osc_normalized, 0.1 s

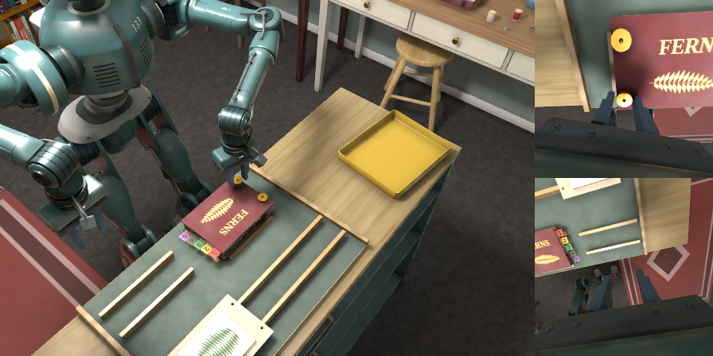R 465 -378 268, 0 1 -100, 1 -100 -1, 42. L 476 28 79, 0 0 -100, -27 -96 0, 33. Base. Camera 1084 -568 1085, -42 49 -76, 76 64 0

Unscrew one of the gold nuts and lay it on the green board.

[0.000, 0.000, 0.000, 0.000, 0.000, 0.000, 0.24, 0.002, 0.002, -0.003, -0.002, -0.002, -0.327, 0.41, 0.000, 0.000, 0.000]
